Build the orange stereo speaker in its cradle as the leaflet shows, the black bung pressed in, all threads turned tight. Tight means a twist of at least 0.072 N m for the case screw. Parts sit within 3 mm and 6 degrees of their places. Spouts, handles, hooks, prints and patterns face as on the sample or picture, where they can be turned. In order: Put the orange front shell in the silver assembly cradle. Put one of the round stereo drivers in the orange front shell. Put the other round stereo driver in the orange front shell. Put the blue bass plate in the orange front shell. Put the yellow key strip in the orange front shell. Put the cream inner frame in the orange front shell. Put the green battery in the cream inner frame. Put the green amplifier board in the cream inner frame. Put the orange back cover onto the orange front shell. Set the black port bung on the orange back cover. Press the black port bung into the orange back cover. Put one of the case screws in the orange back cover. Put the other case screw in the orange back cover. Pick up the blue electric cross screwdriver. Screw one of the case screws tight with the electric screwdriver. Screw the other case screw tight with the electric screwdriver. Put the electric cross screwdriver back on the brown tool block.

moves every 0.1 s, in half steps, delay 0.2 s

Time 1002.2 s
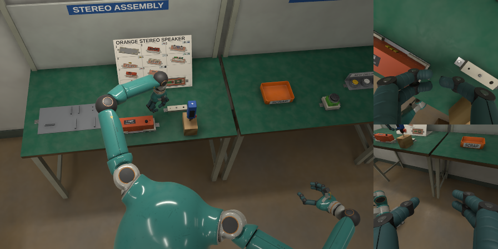C559 R657864387457558570585500552062t500460645i512539647m488539647e630823294 L482876503491599494578511561010t500514629i512487631m488487631e429808458

L561506527500464500500
L561510527500464500500
L559522526501466498500
L553536523503468500500
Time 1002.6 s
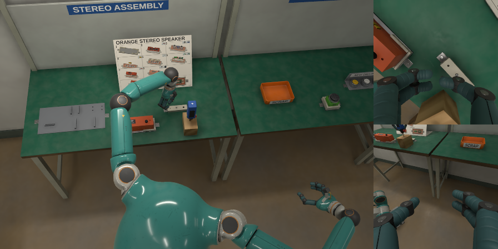C559 R657864387457558570585499552062t500460645i512539647m488539647e630823294 L495877508493599491559511580010t500514629i512487631m488487631e444810462

L543542517502476501500e556524505
L531540513500484500500
L516528508501490498500
L505518504
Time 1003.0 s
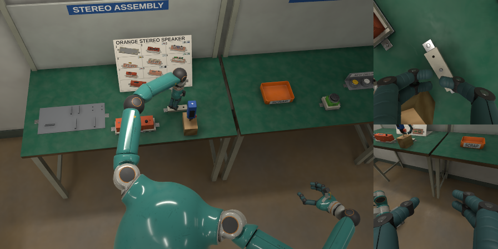C559 R657864387457558570585500552062t500460645i512539647m488539647e630823294 L506884513494599491541511591010t500514629i512487631m488487631e458815464

hold
hold
L500500500
hold
hold
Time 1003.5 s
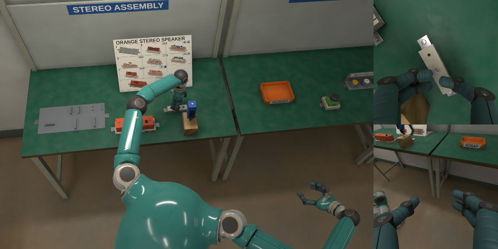C559 R657864387457558570585500552062t500460645i512539647m488539647e630823294 L507888514495599491538510592010t500514629i512487631m488487631e460818464

L500502500
L499506502
L499512502
L497516500
L497518500
L500516500
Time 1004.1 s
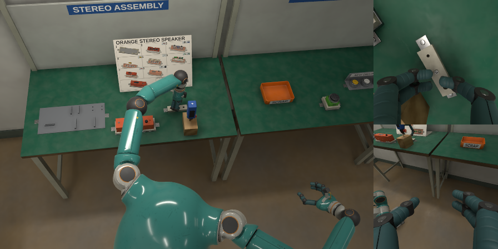C559 R657864387457558570585500552062t500460645i512539647m488539647e630823294 L507890514495599491538510592010t500514629i512487631m488487631e460819464

L502512501
L500508500
hold
Lt500500501
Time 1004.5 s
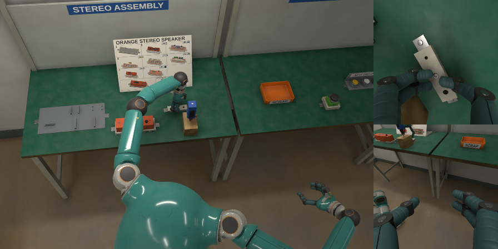C559 R657864387457558570585500552062t500460645i512539647m488539647e630823294 L507893514495599491538510592010t500514629i512487631m488487631e461820465

Lt500497501i500505500m500504500
Lt500496501m500505500
Lt500496501i500506500m500505500
Lt500497501i500506500m500505500
Lt500501499i500502498m500501499
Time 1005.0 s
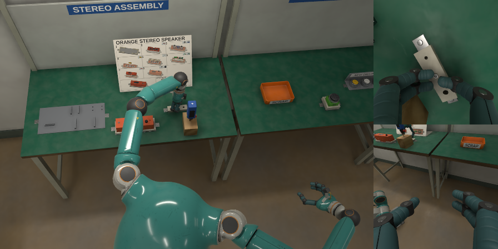C559 R657864387457558570585500552062t500460645i512539647m488539647e630823294 L507893514495600491538510592004t500511629i512490631m488490631e460821465

Lt500499498i500503497m500501499
Lt500498498i500503497m500500499
Lt500497499i500504498m500501499
hold
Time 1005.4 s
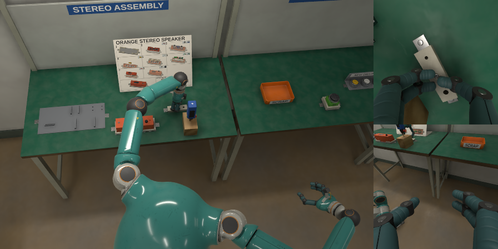C559 R657864387457558570585500552062t500460645i512539647m488539647e630823294 L507893514495600491538510592002t500511629i512491631m488493630e460821465

hold
L500500500
hold
L500496500
L500492500t500499500i500503498
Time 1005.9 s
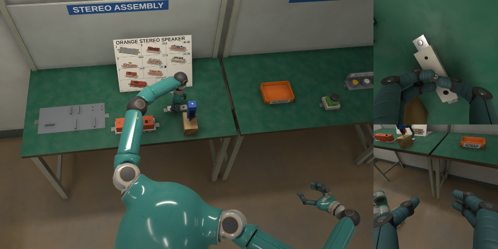C559 R657864387457558570585500552062t500460645i512539647m488539647e630823294 L507893514495599491538510592001t500510628i512491631m488494629e460821465

L500488500
L500486500m500500501
L500484500
L500486500
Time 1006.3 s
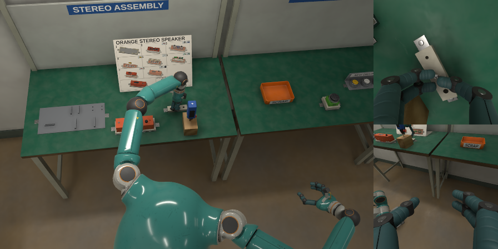C559 R657864387457558570585500552062t500460645i512539647m488539647e630823294 L507891514495599491538510592001t500511629i512491631m488494629e460820464

L500488500
L500492500
hold
hold
